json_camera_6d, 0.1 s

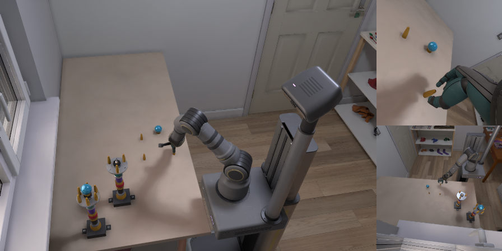R -74 120 1873, -5 71 70, 2 -70 71, 16, tips 13 19 104, 13 60 105, 6 36 62. Base. Camera 1453, 5 -71 -70
{"arm": {"position": [-0.074, 0.120, 1.873], "rotation": [-0.999, -0.048, -0.021, 0.018, -0.699, 0.714], "gripper": 0.016, "thumb": [0.013, 0.019, 0.104], "index": [0.013, 0.060, 0.105], "middle": [0.006, 0.036, 0.062]}, "base": [0.000, 0.000, 0.000]}

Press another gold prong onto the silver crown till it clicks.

{"arm": {"position": [-0.074, 0.135, 1.889], "rotation": [-0.998, -0.050, -0.023, 0.019, -0.705, 0.709], "gripper": 0.010, "thumb": [0.013, 0.024, 0.104], "index": [0.013, 0.055, 0.105], "middle": [0.006, 0.036, 0.062]}, "base": [0.000, 0.000, 0.000]}
